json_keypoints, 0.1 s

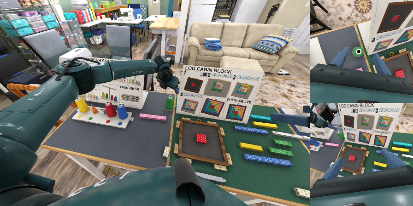R 396 -320 325, 69 32 -65, 43 -90 0, 110. L 643 34 170, 43 -24 -87, -49 -87 0, 70. Base. Head 12 44. Camera 110 17 568, 70 15 -70, 21 -98 0
{"right": {"points": [313.5, -359.1, 403.0, 368.3, -261.5, 324.9, 424.0, -379.0, 325.4]}, "left": {"points": [592.0, 63.0, 275.0, 621.1, -5.1, 170.4, 665.6, 73.2, 170.5]}, "base": [0.0, 0.0, 0.000], "head": [0.209, 0.769]}

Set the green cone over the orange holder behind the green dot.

{"right": {"points": [313.7, -359.1, 402.8, 368.6, -261.5, 324.7, 424.2, -378.9, 325.2]}, "left": {"points": [586.8, 66.3, 247.2, 616.2, -0.3, 141.7, 658.0, 79.5, 141.4]}}
